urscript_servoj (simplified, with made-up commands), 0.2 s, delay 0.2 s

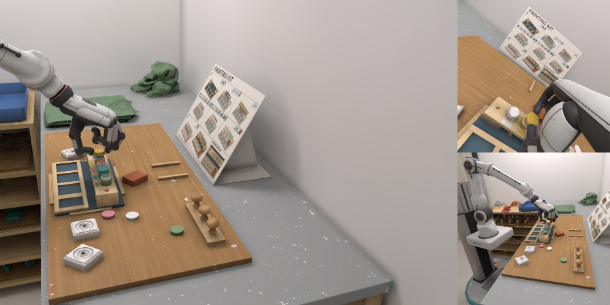R joints -19 -4 127 -20 22 13, 551 175 888, 3 0 -100, 97 22 3, 14, tips 25 41 154, 25 90 156, 9 63 92, -15 60 82, -31 58 74. Torso joints 391. Base. Camera 733 -1030 1416, 14 91 -40, 99 -14 4
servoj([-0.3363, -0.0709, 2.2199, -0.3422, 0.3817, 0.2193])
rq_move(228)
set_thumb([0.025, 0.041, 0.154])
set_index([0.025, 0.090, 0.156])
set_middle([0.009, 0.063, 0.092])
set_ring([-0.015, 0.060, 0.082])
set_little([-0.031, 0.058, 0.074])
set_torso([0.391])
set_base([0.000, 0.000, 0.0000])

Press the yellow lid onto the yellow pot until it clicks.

servoj([-0.3383, -0.0686, 2.2283, -0.3152, 0.3647, 0.2125])
rq_move(255)
set_thumb([0.025, 0.045, 0.153])
set_index([0.025, 0.086, 0.155])
set_middle([0.009, 0.062, 0.092])
set_ring([-0.014, 0.059, 0.082])
set_little([-0.029, 0.058, 0.075])
set_base([0.000, 0.000, 0.0002])
